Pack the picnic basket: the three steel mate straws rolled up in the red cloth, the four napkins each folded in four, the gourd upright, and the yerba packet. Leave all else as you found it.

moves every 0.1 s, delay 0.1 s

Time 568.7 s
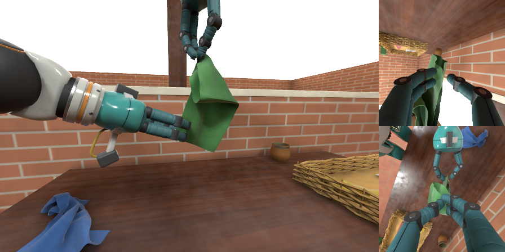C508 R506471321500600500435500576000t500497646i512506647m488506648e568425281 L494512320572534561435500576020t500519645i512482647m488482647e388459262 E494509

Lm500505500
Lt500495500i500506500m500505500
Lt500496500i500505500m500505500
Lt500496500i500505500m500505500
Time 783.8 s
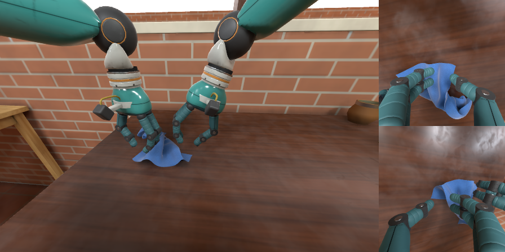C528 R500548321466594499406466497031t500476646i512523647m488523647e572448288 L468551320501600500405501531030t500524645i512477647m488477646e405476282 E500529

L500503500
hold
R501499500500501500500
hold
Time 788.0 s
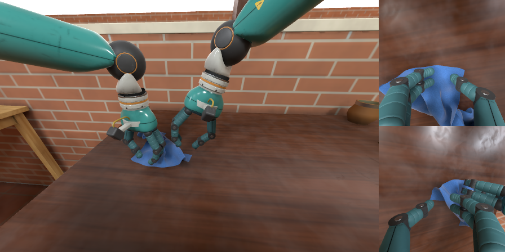C528 R499550321466594499406466497031t500476646i512523647m488523647e570450289 L469561321500600500405500532029t500524646i512478646m488478647e408481283 E500529

L498503500499500499500t500486495i500510497m500510497
L498503500
Lt500494498i500506499m500506499
L499503500500500499500t500496500i500504500m500505500
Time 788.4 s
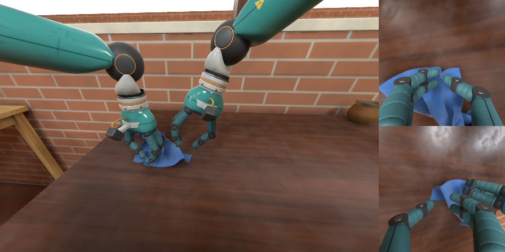C528 R499550321466594499406466497031t500476646i512523647m488523647e570450289 L469562320501600500405501532006t500510641i512487643m488487644e408482283 E500529

Lt500497500i500503500m500504500
L499504500t500496500i500503500m500504500
L500505500499500499500t500496499i500504499m500504499
Lt500496499m500504499
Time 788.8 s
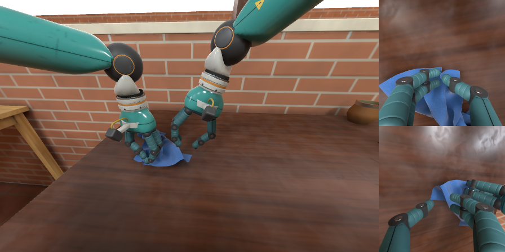C528 R499550321466594499406466497031t500476646i512523647m488523647e570450289 L469562321503600500405502532001t500508642i512489644m488491644e407482283 E500529

Lt500496499i500505499
L499504499500500499500
Lt500497499i500505500m500502500
L499504500499500499500t500497499m500502500
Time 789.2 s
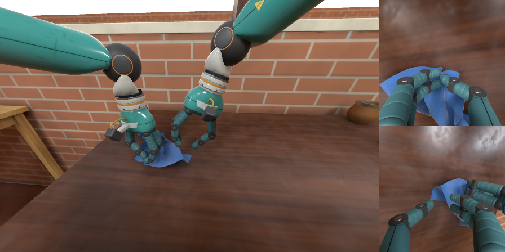C528 R499550321466594499406466497031t500476646i512523647m488523647e570450289 L469562321504600499405504532000t500506641i512491643m488493643e407482282 E500529

Lm500503500
Lt500496499
Li500504499
L499504499m500503499
Lt500495499i500505499
R500500500
hold
Lt500495498i500506499m500504499
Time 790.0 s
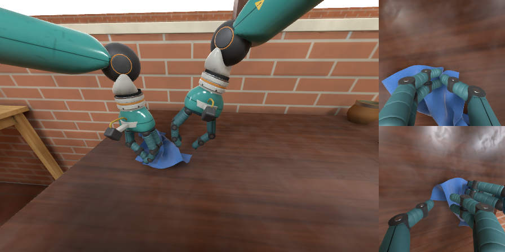C528 R499550321466594499406466497031t500476646i512523647m488523647e570450289 L469562321505600499405505532000t500505642i512491644m488493644e406482282 E500529

hold
R499501501 L499504500500499500500
R496503501 L499502500500498499500m500505498
R493506500 L498501500499497497500t500494498
R490509500 L497498500498495496500i500506498
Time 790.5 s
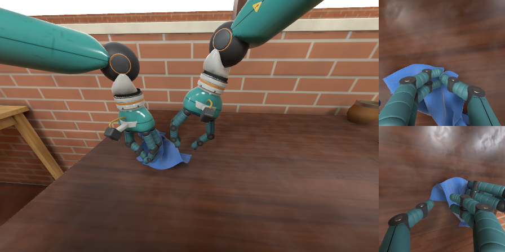C528 R498551321466594499406466498031t500476646i512523647m488523647e569451289 L469562321506600498405507530000t500506642i512492645m488494644e406482282 E500529

R489512500 L497497500498494494500
R491514501 L497497500499493493500i500506498m500505498
R493514501 L497497500499492493500t500494497m500506498
R496511501 L497498500499493495500
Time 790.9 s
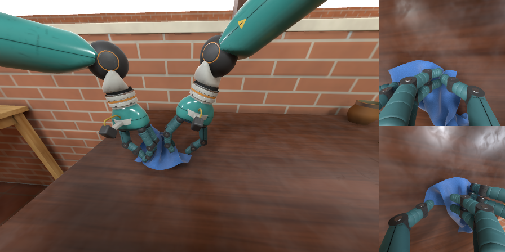C528 R494556321466594499406466498031t500476646i512523647m488523647e565454290 L468560320515599497403516520000t500505643i512493645m488494644e402483279 E500529

R498507500 L498499500499495496500
R499504500 Lt500493497i500506497
hold
hold
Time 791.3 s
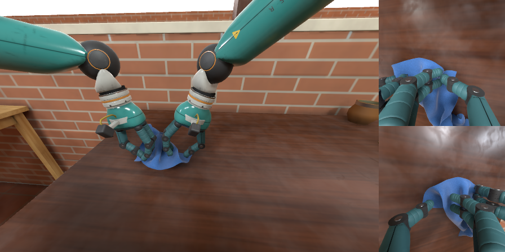C528 R493559322466594499406466497031t500476646i512523647m488523647e563457291 L467560321520598497403521514000t500505643i512493645m488494645e399484277 E500529

hold
L500501500
R500501500 Li500507498
hold
R499502500
R499502499 Li500507497m500506498
R500502499
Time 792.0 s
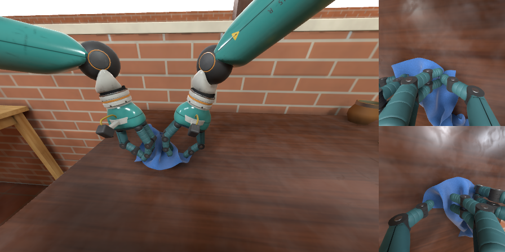C528 R493559322466594499406466497030t500476646i512523647m488523647e563457291 L467560321520598497403520514000t500505643i512493646m488494645e399484277 E500529

R500502500
Rt500499500 Lt500492497
Rt500498500 Lm500506497
Lm500507497
Li500508497
R500501499t500498501 Lt500492496
R502502498t500497501
R504502498
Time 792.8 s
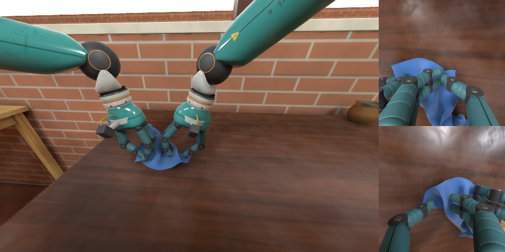C528 R493559322466594499406466497030t500477645i512523647m488523647e563458291 L467560321520598497403520514000t500505643i512493646m488495645e399484278 E500529

R507501497
R508502496
R508502496t500496501
R509501496
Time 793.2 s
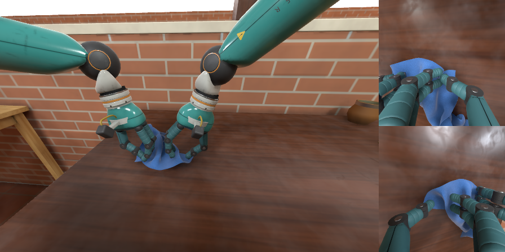C528 R495559320466594499406466497029t500477645i512523647m488523647e565456291 L467560321520598497403520514000t500505643i512493646m488495645e399484278 E500529

R509501495
R508502495t500496502
R509502496500500500500t500496502
R509502496
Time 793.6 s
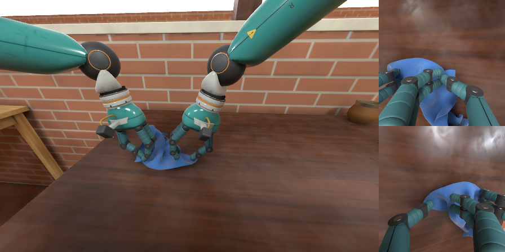C528 R498559319466594499406466497030t500477645i512523647m488523647e567455290 L467560321520598497403521514000t500505643i512493646m488495645e399484277 E500529

R508502496t500494501
R508502496
R507502497
R505502497
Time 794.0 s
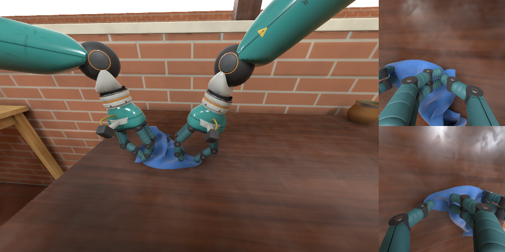C528 R501559317466594499406466497030t500477645i512523647m488523647e570453290 L467560321520598497403521514000t500505643i512493646m488495645e399484278 E500529

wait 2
R501502500t500495502
hold
R501502500500500499500
R500503500500499496500 L501500500
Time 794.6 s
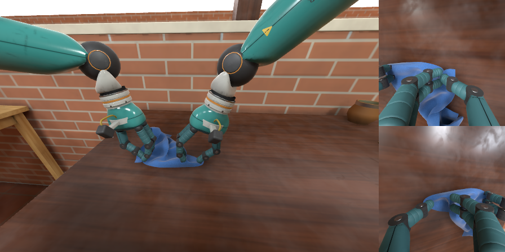C528 R502559316466594499406466497030t500476646i512523647m488523647e570453290 L467560321520598497403520514000t500505643i512493646m488495645e399484278 E500529

R499504499500498492500t500494501 L502500500
R499504499500498489500 L502500500
R499504500500498487500 L503499500500499502500
R499504500500498486500 L504499500500498505500
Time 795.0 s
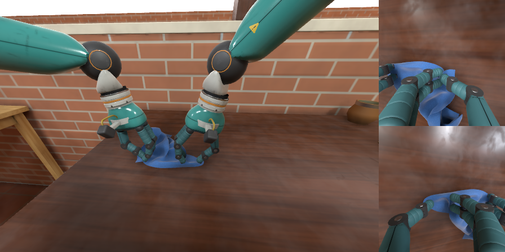C528 R502559316476597499403476495031t500476646i512523647m488523647e563450290 L468560320520598497403520514000t500505643i512493646m488495645e399484278 E500529

R499504499501498487500 L505499500501498507500
R499504499501499489500t500496501 L503499500501498506500
R500503500500500493500t500497501 L502499499501499504500
R500502500500500497500t500498500
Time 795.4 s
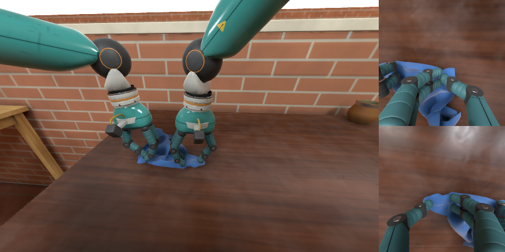C528 R502561316494600500400494492033t500474646i512523647m488523647e551449289 L470559320512599498401512511000t500505643i512493646m488495645e403483280 E500529

R501502500 L500500500500500501500
Rt500499500
Rt500499501
Rt500502500i500498500m500498500
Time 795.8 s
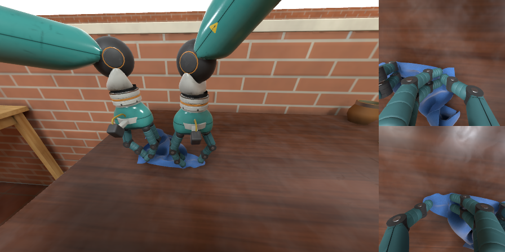C528 R502561316497600500400497492033t500474646i512523647m488523647e549449289 L470559320510599499401510511000t500505643i512493646m488495645e404482281 E500529

R500502500t500506499i500495499m500495499
R500503500t500508497i500494498m500493498
R500503500t500505499i500496499m500495499
R500503500m500498500
R500503500t500499501
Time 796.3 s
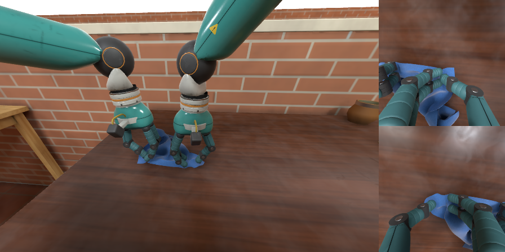C528 R502561316497600500400497492021t500481644i512519645m488518645e549449289 L470559320510599499401510511000t500505643i512493646m488495645e404482281 E500529

Ri500500501
Rt500498501m500501500 L500501501
R500504500
Rt500498501
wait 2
Ri500501501m500501501
Rt500500502m500500501
R500503500499500501500t500501500i500498500m500498500
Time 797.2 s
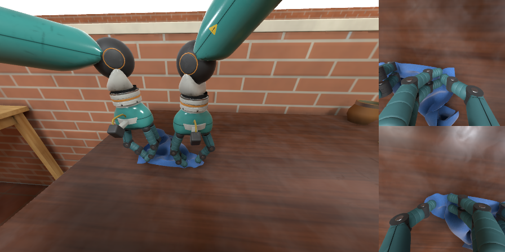C528 R502561316497600500400497492021t500481644i512518646m488519646e549449289 L470560320510599499401510511000t500505643i512493646m488495645e404483281 E500529

Rt500506498i500494498m500494498
R499504500500500502500t500511496i500490497m500490497
hold
hold
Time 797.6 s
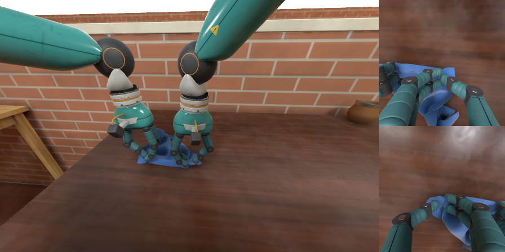C528 R501562316495600499400495492008t500488642i512513644m488512644e550450289 L470559320510599499401510511000t500505643i512493646m488495645e404482281 E500529

R501503500500500501500t500504499i500494499m500496499 L500500500
Rt500504499i500494499m500496499
R501503500
R500504499499500501500t500503500i500495499m500497499
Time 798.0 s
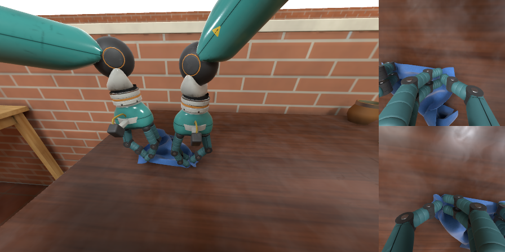C528 R501562316494600500401494492000t500492641i512510644m488508644e550450289 L470559320510599499401510511000t500505643i512493646m488495645e404482281 E500529

hold
R501504500i500495499m500496499
R501505500500500500500t500504499
hold
Ri500495499
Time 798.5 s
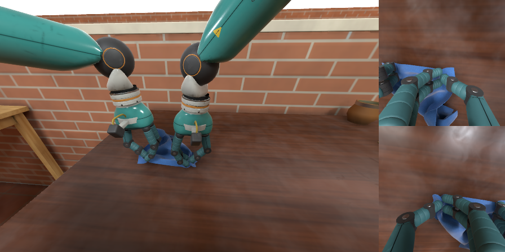C528 R501562316492600499401492492000t500493642i512508644m488508644e551451290 L470559320510599499401510511000t500505643i512493646m488495645e404483281 E500529

R501504499
hold
Rm500495499
hold
Ri500494499
Rt500505498
R501504500
R501500501500501500500t500506498m500495498 L500497499500498501500
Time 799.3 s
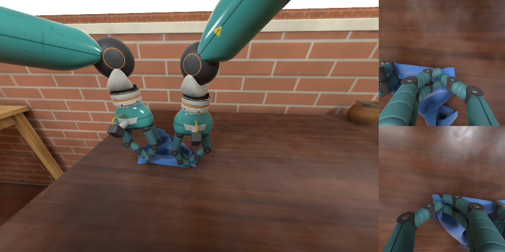C528 R500562316492600499401492492000t500492642i512508644m488507645e551450290 L470559320510599499401510511000t500505643i512493646m488495645e404483281 E500529

R501495502500503499500 L500494497500496502500
R501486505500505498500i500494498 L501489497500493503500
R500479507500506498500t500505498i500495498m500494498 L501485497500492504500
R500477508500505499500 L501482499500494503500
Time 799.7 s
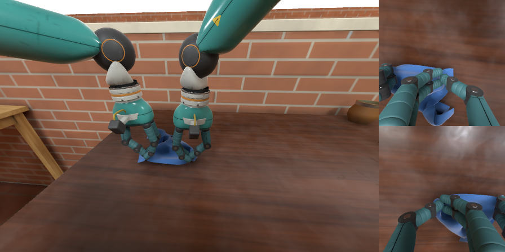C528 R501557318494600500400494497000t500495642i512504644m488507644e551448289 L470556319507600500400507503000t500505643i512493646m488495645e404481281 E500529

R500478507t500505498i500497499 L500481501
R500478507 L500479505
R500479507i500497499m500493498 L501478508
R500479508t500505498 L501479509
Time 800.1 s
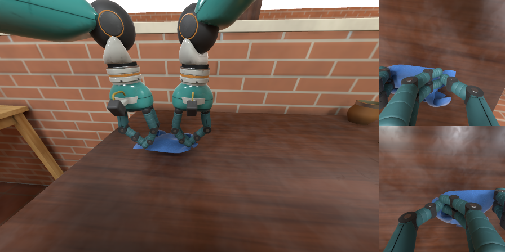C528 R501547321494600500400494500000t500495642i512503643m488507645e552442288 L470547321505600500400505500000t500505643i512493646m488495645e404476282 E500529

R500479508t500506498 L501479509e503486503
R500479508i500497499 L501478509
R501479508m500493497 L501478509
R501479509t500507497i500496499m500492497 L501479509
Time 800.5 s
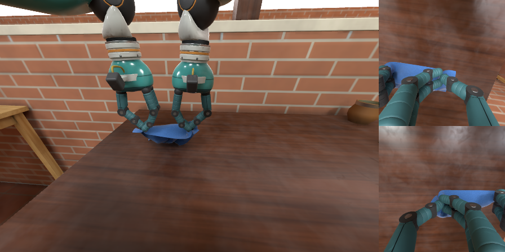C528 R501538325494600500400494500000t500495643i512503644m488507646e554438287 L470537325505600500400505500000t500505643i512493646m488495645e406470283 E500529

R501479509 L501479510
R501479509 L502479510
R501478510i500496498m500491497 L501479510
R501479510 L501479510
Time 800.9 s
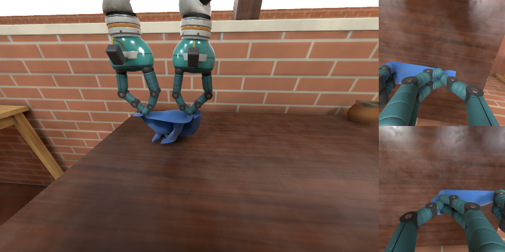C528 R501528329494600500400494500000t500495643i512502644m488507646e555435286 L471527329505600500400505500000t500505643i512493646m488495645e408466284 E500529

R502479510i500495498 L501479510
R502479510 L501479510
R501478510t500508496 L502478510
R501478509m500491496 L502478509
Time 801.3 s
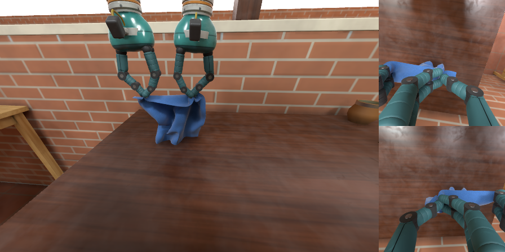C528 R502518333494600500400494500000t500495643i512502644m488506646e556433285 L471518333505600500400505500000t500505643i512493646m488495645e411462285 E500529

R501478508 L501478508
R501478507 L501478507e507486501
R501478507 L502478507
R502478507 L502477507
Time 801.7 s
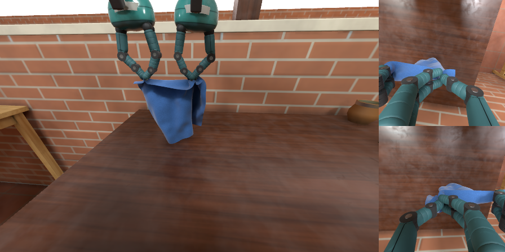C528 R502509337494600500400494500000t500495643i512501644m488506646e555431284 L472508337505600500400505500000t500505643i512493646m488495645e414457286 E500529

R502478506 L502478507
R502482505 L501482505
R501487504 L501486504
R500493502 L501493502
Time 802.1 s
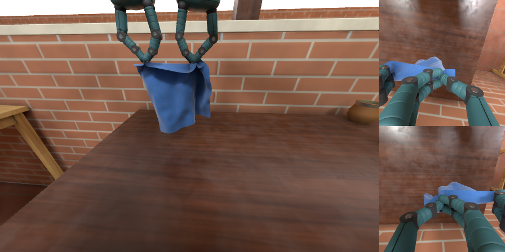C528 R503500339495600500400495500000t500495643i512501644m488506646e554429283 L473499340505600500400505500000t500505643i512493646m488495645e418452287 E500529

hold
hold
hold
hold
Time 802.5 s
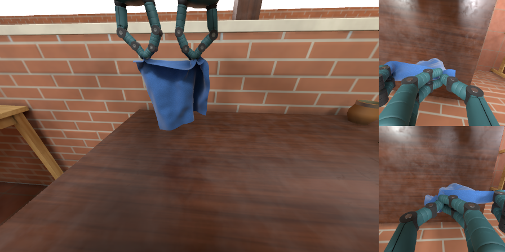C528 R503498340495600500400495500000t500495643i512501644m488506646e554429283 L473498340505600500400505500000t500505643i512493646m488495645e419451287 E500529

hold
hold
hold
hold
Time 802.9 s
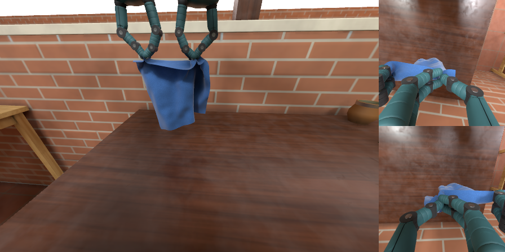C528 R503499340495600500400495500000t500495643i512501644m488506646e554429283 L473498340505600500400505500000t500505643i512493646m488495645e419451287 E500529

hold
hold
hold
hold
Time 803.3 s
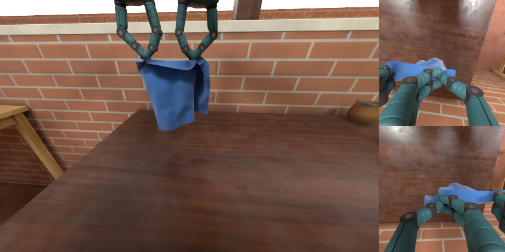C528 R503499340495600500400495500000t500495643i512501644m488506646e554429283 L473498340505600500400505500000t500505643i512493646m488495645e419451287 E500529

hold
hold
hold
hold
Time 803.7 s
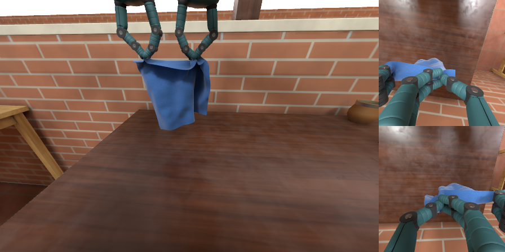C528 R503499340495600500400495500000t500495643i512501644m488506646e554429283 L473498340505600500400505500000t500505643i512493646m488495645e419451287 E500529

hold
hold
hold
hold
